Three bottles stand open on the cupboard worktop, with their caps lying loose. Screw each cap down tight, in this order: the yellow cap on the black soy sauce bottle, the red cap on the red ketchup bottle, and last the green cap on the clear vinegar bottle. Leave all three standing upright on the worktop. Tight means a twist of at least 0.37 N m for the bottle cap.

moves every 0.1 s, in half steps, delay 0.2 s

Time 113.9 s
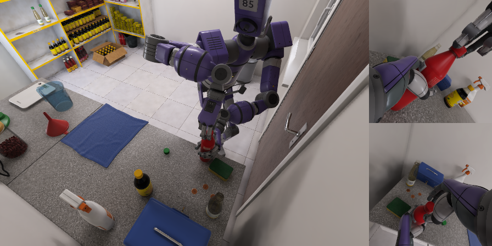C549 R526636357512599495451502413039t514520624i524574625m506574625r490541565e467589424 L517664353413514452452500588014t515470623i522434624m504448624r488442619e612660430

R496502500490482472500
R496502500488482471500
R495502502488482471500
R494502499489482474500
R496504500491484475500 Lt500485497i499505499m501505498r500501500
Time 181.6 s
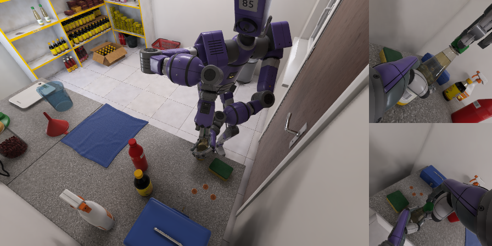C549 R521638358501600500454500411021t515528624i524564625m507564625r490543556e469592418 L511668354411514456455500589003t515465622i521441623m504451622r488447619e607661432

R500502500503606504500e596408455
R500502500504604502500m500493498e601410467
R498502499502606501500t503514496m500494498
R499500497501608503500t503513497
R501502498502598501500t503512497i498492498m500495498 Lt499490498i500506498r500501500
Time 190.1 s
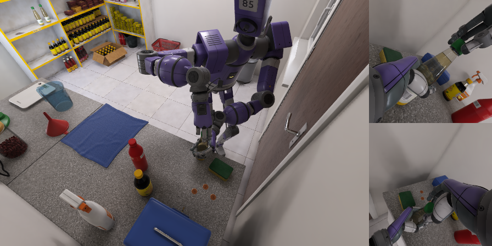C549 R521638358512599501508500400038t514520625i524573626m506573626r490541565e458609433 L511668354412514455455500589003t515466623i521441623m505454620r488447620e607661432

R495502497506482471500
R494504499506482471500
R494504499506482471500
R495504497506482471500
R497502496505482473500e499512506
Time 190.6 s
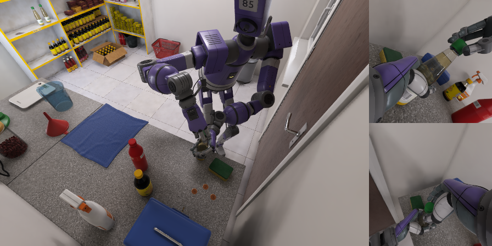C549 R520639358536593510525501403038t515520625i523573626m506573626r490540566e457621436 L511668354412514455455500589003t515466623i521441623m505454620r488447620e607661432

R496502498505486478500
R498502499502492488500
hold
hold
R497500501504502497500t500503500i500497500m500497500 Lt501483494i500506498m500501499
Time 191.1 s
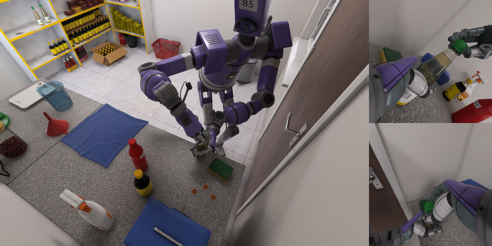C549 R520639358550584518536499407038t515520625i523573626m506573626r490540566e457623436 L511668354412514455455500589003t515466623i521441623m505454620r488447620e607661432

R496500500505502494500t500506500i500495500m500495500 Lt503471487i499514495m500505497r501504499
R496500500505502496500i500495500m500494500 Lt503470486i499514494
Rt500505500i500494500m500494500 Lt503472488i499515495m500507497r501505498
R500500500500504500500t500505500i500494500m500494500 Lt503474489i499511496r501506498
Rt500505500i500494500m500494500 Li499509498
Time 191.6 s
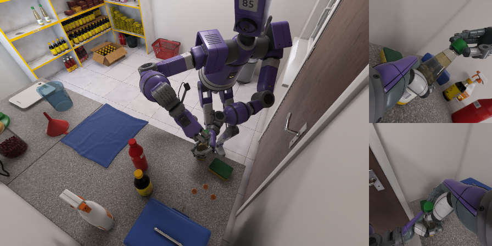C549 R519639358553582520535500406028t515525625i523568626m506568626r490540566e457623436 L511668354412514455455500589000t516461620i521445621m505456619r488448620e607661432

R500500500500504500500t500500499i500500499m500497500
R500500500500506500500t502517495i499491497m500493496r500500499
R501502503500516500500t504533487i498484494m499486493r500500497 Li500510496m500504497
R500500504500526500500t506543480i497478492m499480490
R500500504500530500500t506541480r500500497
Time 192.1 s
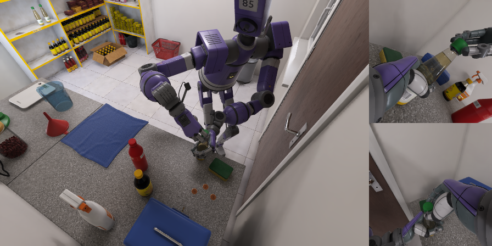C549 R520639358554582517531500405022t515528624i524565625m506564625r490541565e457626437 L511668354412514455455500589000t516462621i521445622m505457619r488449619e607661432

R501500503500532500500t506538483i497480493m499481491r500500497
R501500503500532500500t506530488i497483494m499484492 Lt502473488i499507498r500505498
R499500502500532500500t508532486i496482493m499482491r500500497
R499500502500534500500t510536484i496480492m499480490
R501500503500534500500t511539481i496478491m498478489r500501497 Li499509497
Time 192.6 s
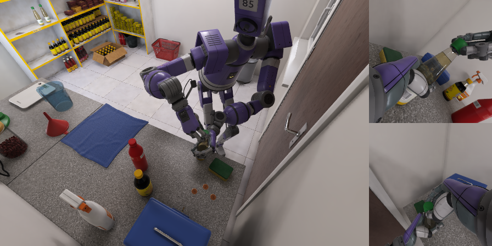C549 R520639359556583503504500400020t511530623i525564626m507564626r490541560e458632441 L511668354411514456455500590000t516462621i521446622m505458618r488449619e607661432

R503500504500532500500
R501500503500532500500t513538481m497477488r500501498
R500500500498522499500i495477491r500501499
R500500500
Rt516538482m493475487r500501499 Li500510496r501506497
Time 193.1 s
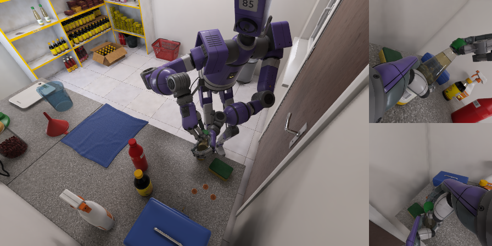C549 R519639359555583488476501403019t509532623i525564626m511565626r490542557e458633442 L511668354411514456456500590000t516462621i521445622m505458618r488449619e608660432

hold
Rt518538481i497477490
R503502499500510500500 Li499508498r501504498
R504502500500520500500
R504500500498524499500
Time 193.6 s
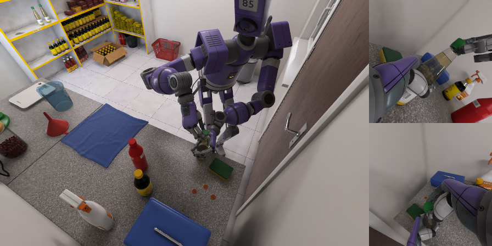C549 R519639359555583487475501403019t509531623i524565626m510565626r490543556e458633442 L511668354411514457456500590000t516462621i522446621m505458618r488450618e608661432

R504500500498522499500t519539481i496477490m495475486
R503500499498516499500 Li499511496r500503499
hold
Rt520539480i495476489m498477487
hold
